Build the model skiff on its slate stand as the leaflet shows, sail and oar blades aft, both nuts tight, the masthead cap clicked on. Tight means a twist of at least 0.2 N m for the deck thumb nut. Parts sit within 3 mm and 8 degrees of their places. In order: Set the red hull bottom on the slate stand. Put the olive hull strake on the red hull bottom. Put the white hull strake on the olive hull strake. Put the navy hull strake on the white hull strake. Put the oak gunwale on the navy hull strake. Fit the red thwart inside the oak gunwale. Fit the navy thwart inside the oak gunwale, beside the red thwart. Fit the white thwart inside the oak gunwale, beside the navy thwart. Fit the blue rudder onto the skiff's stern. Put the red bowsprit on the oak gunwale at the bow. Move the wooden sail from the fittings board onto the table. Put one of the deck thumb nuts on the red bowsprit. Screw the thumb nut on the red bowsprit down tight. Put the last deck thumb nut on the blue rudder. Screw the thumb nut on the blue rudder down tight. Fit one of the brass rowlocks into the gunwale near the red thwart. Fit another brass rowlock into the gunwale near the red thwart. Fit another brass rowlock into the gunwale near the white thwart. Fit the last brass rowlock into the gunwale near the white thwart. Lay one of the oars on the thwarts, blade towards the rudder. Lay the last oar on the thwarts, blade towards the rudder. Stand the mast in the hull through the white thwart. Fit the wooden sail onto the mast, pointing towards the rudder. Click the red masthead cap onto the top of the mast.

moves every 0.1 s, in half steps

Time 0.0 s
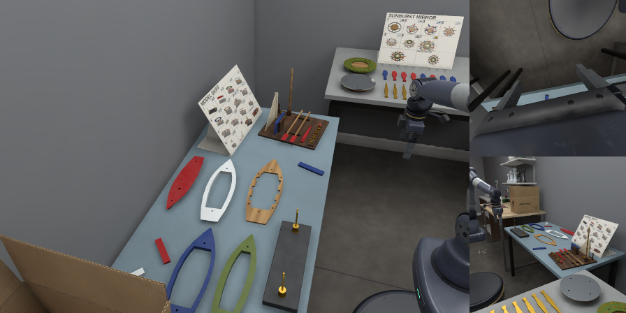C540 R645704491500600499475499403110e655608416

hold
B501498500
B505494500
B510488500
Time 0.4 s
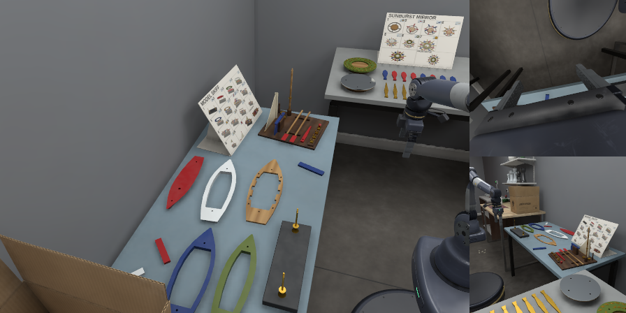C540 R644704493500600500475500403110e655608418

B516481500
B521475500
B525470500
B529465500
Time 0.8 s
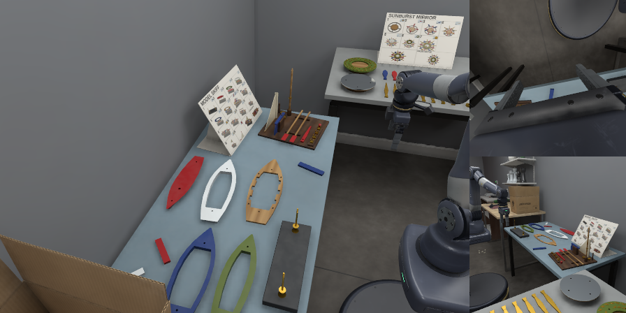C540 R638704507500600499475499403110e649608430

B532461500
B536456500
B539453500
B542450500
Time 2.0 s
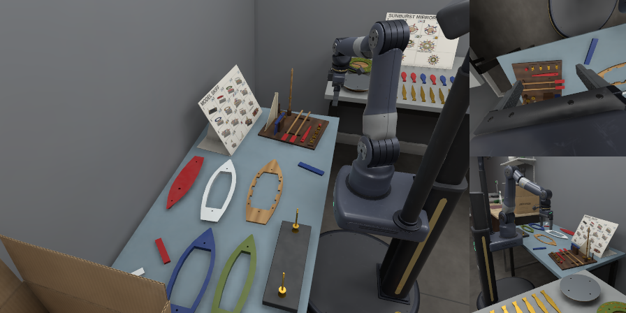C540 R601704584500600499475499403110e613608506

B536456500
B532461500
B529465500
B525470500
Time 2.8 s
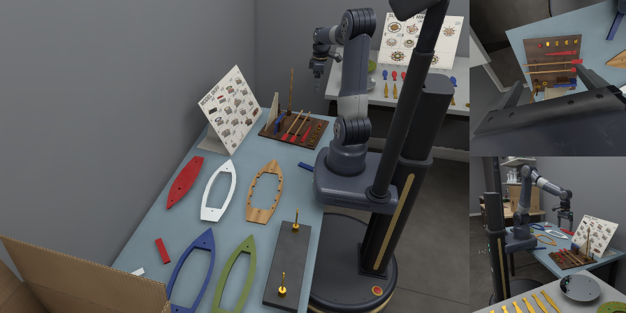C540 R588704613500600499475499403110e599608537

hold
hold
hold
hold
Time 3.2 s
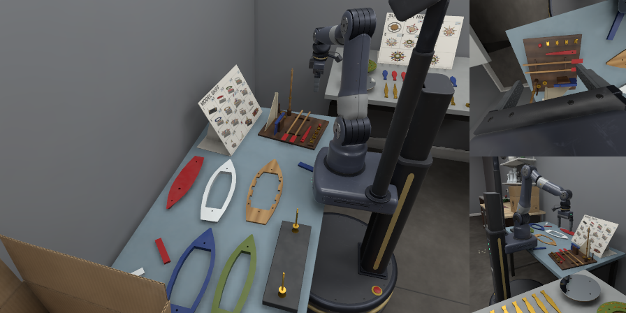C540 R588704612500600499475499403110e599608537

R482504490500496500500
R463512479500490500500
R439520463500482500500
R418526451500476500500
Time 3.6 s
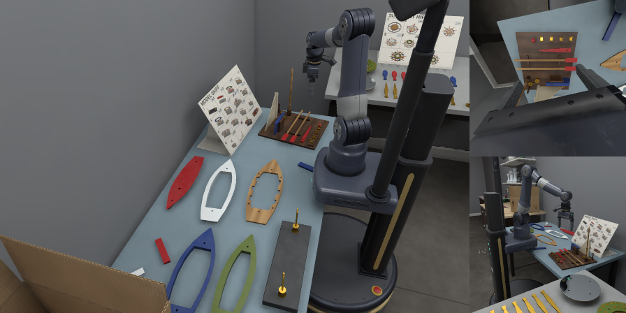C540 R579707607500600499484499401110e597607536

R404530443500472500500
R398532441500470500500
R395532438499470502500
R396532440500472503500
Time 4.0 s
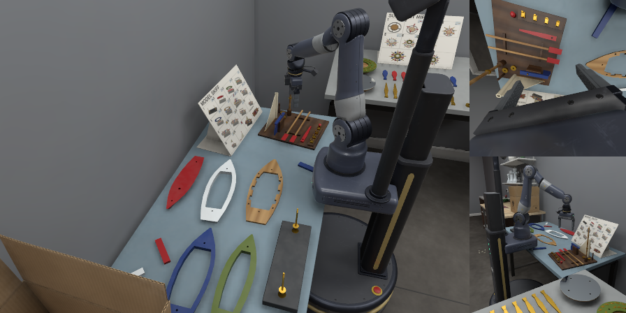C540 R556714594501600500506500400110e591607533

R393534440500470503500
R395534438499470502500
R396532440499470502500
R395532441499470502500
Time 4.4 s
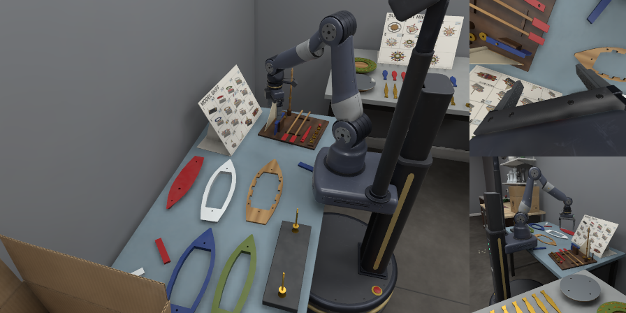C540 R534722581501600500529500404110e581609534

R395532441499470502500
R393532440500470503500
R395532438500470503500
R395534438499470502500
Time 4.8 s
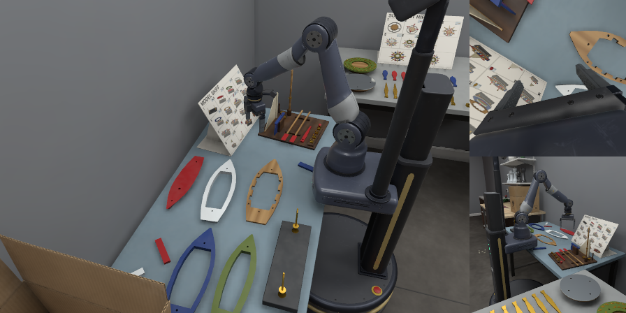C540 R511729567500600500549500413110e567614534

R395534441499470502500
R395532441499470502500
R393532440499470502500
R396532440502470501500
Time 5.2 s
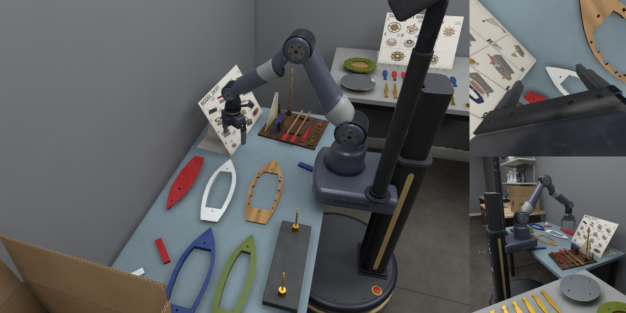C540 R488736554501600500568499426110e551622532

R396532440502470501500
R395532441499470502500
R395532441499470502500
R395532441499470502500
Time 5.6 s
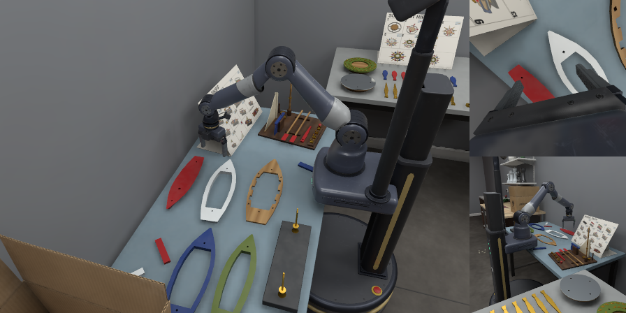C540 R465744541501600500583499444110e535635527

R396532440500470503500
R398534441500472503500
R402534445499472502500
R414536453499476502500
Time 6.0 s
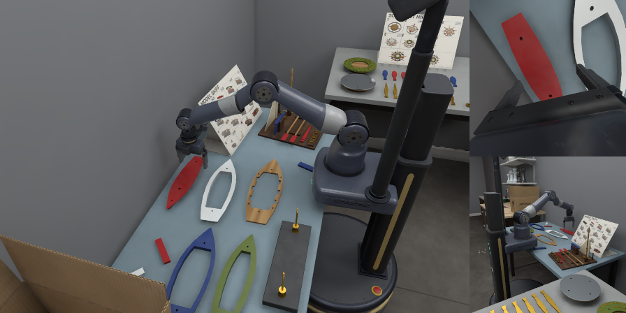C540 R443751529501600500593499463110e521654521

R438536465500482503500
R463532479502488501500
R482522493
R494514498
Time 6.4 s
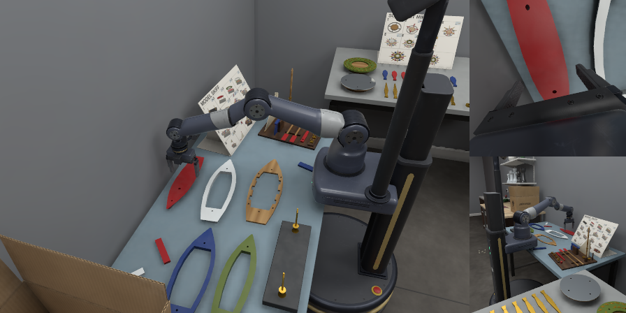C540 R436758524501600501595500470110e515669518

R502502501499500502500
hold
hold
R502500501
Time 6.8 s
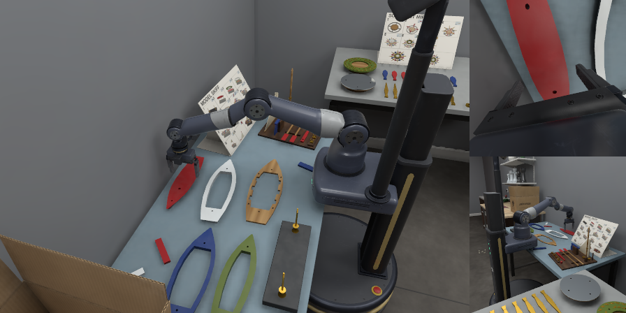C540 R436758524500600500595500470110e515669518

hold
hold
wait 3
R502518501
R502540501500502500500
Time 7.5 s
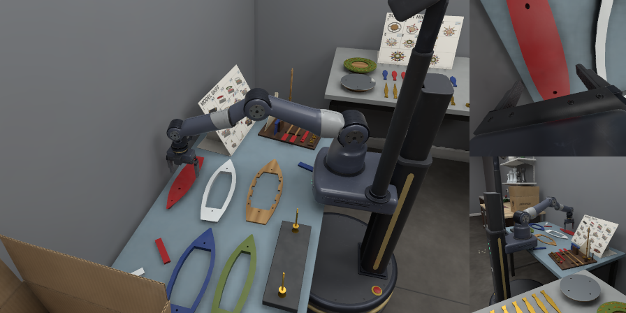C540 R435760524500600500595500470110e514670518

R502550501
R502542501
R503524500
hold
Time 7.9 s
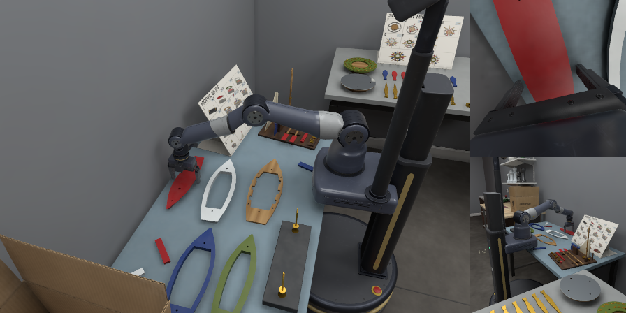C540 R436769524500600500595500469110e513676519

hold
hold
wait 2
R503496503
hold
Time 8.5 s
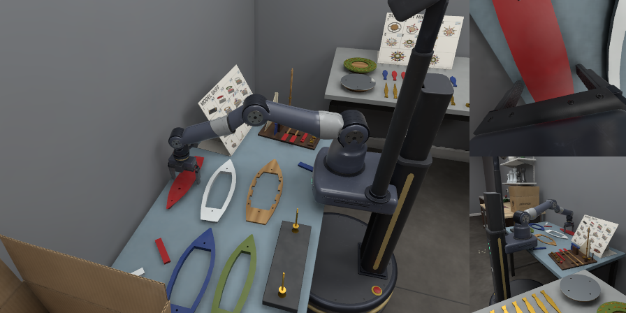C540 R436769524500600500595500469110e513676519

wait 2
R502498501500500500460
R502498501500500500460
R503498500500500500460
R503498500500500500460
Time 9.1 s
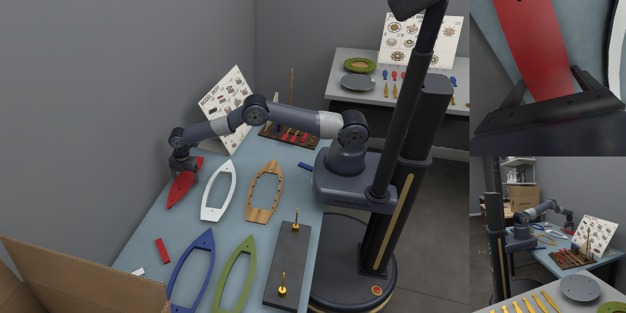C540 R436769525500600500595500469092e513676519

R503498500500500500460
R502498501500500500490
R502498501500500500490
R502498501500500500490
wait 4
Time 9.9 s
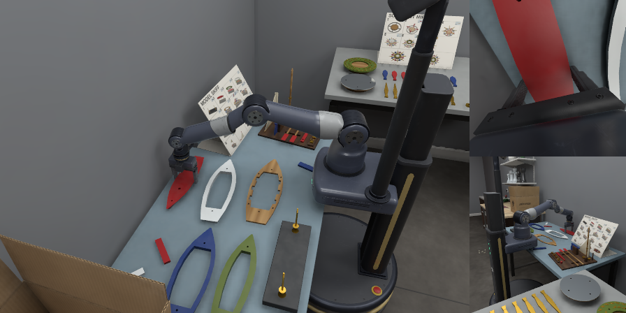C540 R436769525501600500595499469087e513676519

R507480495499504502500
R516462485499512502500
R534450463500530500500
R554452441501548498500
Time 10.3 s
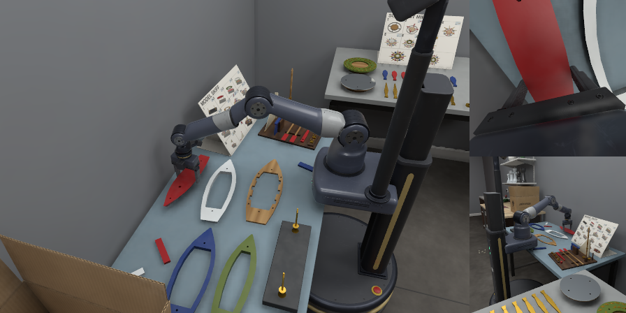C540 R441761519500600500588500453087e516666517

R572454422500562500500
R580458413498568499500
R585460410498572499500
R585462407498574499500
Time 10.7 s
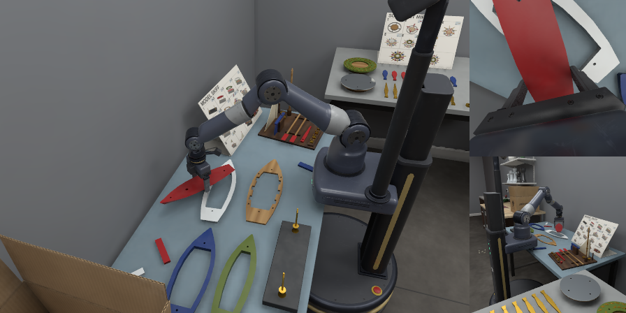C540 R458753500500600500553500415087e525646507

R585460407498576499500
R587460406498576499500
R587460408498574499500
R584462409498574499500
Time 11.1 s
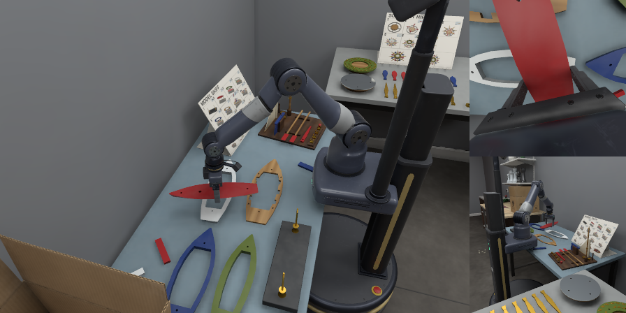C540 R476745480500600500499500400087e538632497

R585460407498576499500
R585460407500576500500
R585460407498576499500
R585462407498576499500
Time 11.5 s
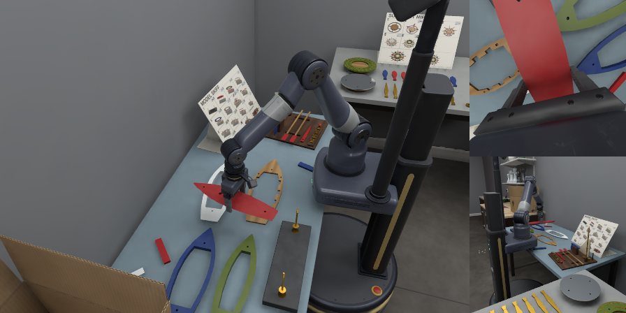C540 R495737459500600500444500417087e551623489

R584462409498574499500
R582460407498574499500
R585460407498576499500
R585462407498574499500
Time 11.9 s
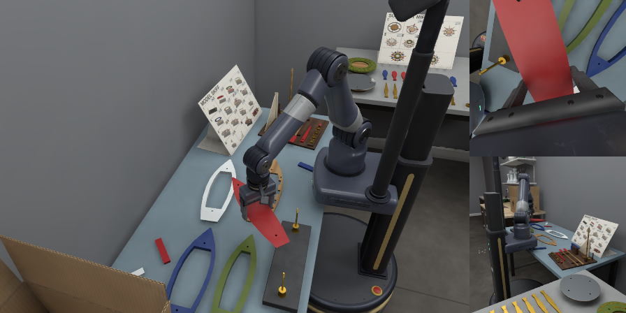C540 R513729439500600500408500460087e564618482

R582462407498574499500
R581462409498574499500
R577474413498570499500
R570492425498562499500
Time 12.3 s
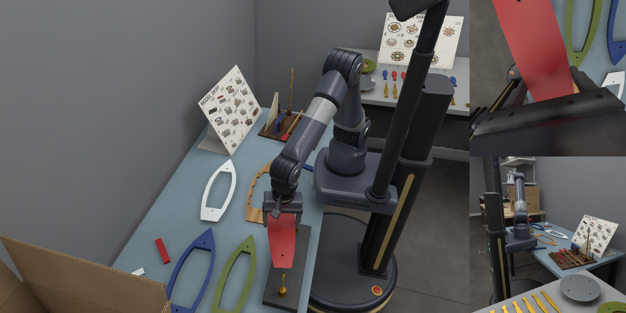C540 R530723420500600500401500513087e573616476

R546514450498542499500
R526530473500524500500
R510528488
R503516497
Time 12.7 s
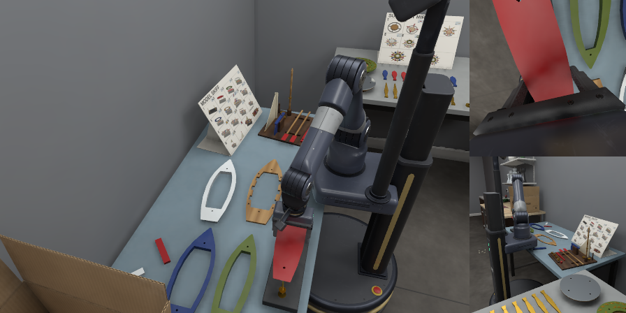C540 R535728414500600501404500529087e574619471

R500506503
hold
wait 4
R499498502
hold
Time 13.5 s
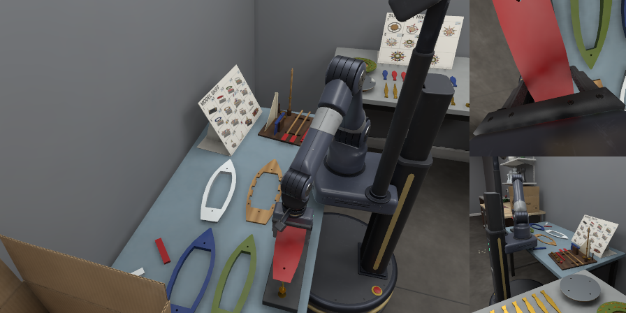C540 R535729414500600500404500528087e574619470

hold
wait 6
R503504503498502499500
R503510503
R503510503
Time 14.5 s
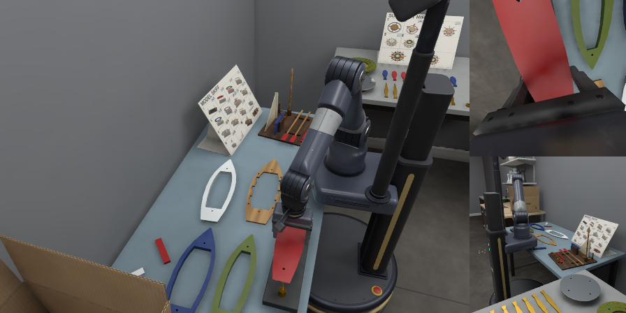C540 R536730414501600500404501529087e573620470

R502508501
R502510501
R502512501
R502508501
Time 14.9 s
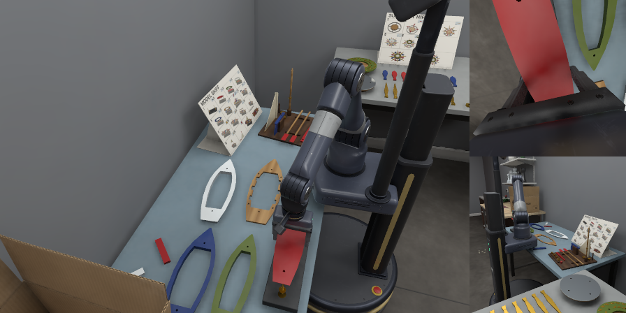C540 R536733414501600500404501529087e572621469

hold
hold
hold
R499504502
R499510502
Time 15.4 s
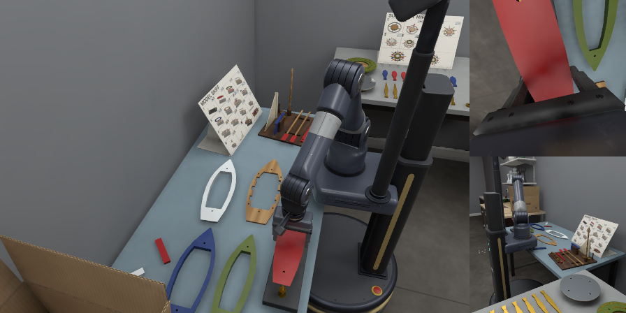C540 R536734414501600500404501529087e572621468

R500512503
R500512503
R502512501
R502510501
